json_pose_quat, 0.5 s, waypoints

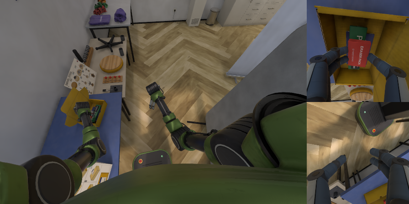R 520 -101 178, -23 13 -97, -84 48 26, 52, tips 0 -35 145, 12 34 147, -12 34 147. L 580 460 100, 14 -1 -99, 30 95 4, 38, tips 0 28 144, 12 -27 146, -12 -27 146. Base. Camera 98 -13 992, 48 -10 -87, -20 -98 0
{"right": {"position": [0.520, -0.101, 0.178], "rotation": [0.066, 0.495, -0.859, -0.114], "gripper": 0.052, "thumb": [0.000, -0.035, 0.145], "index": [0.012, 0.034, 0.147], "middle": [-0.012, 0.034, 0.147]}, "left": {"position": [0.580, 0.460, 0.100], "rotation": [0.071, 0.151, 0.986, 0.007], "gripper": 0.038, "thumb": [0.000, 0.028, 0.144], "index": [0.012, -0.027, 0.146], "middle": [-0.012, -0.027, 0.146]}, "base": [0.000, 0.000, 0.000]}

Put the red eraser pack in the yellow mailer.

{"right": {"gripper": 0.029, "thumb": [0.000, -0.023, 0.144], "index": [0.012, 0.022, 0.146], "middle": [-0.012, 0.022, 0.145]}, "left": {"position": [0.579, 0.460, 0.046], "rotation": [0.064, 0.149, 0.986, -0.034], "gripper": 0.023, "thumb": [0.000, 0.024, 0.143], "index": [0.012, -0.024, 0.145], "middle": [-0.012, -0.024, 0.145]}}
